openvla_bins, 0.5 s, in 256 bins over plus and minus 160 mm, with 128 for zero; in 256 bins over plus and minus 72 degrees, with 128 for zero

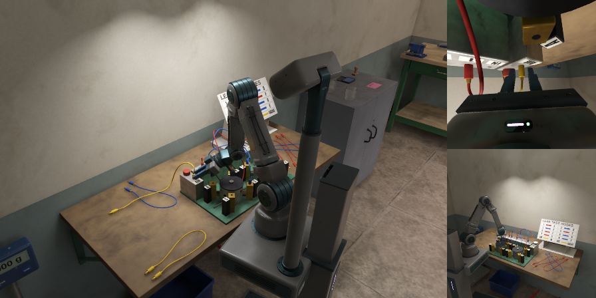R -125 118 1661, -81 49 32, -1 53 -85, 26. Base. Camera 1094, 1 -86 -52

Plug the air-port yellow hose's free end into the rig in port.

144 111 117 128 128 128 61 128 128 128
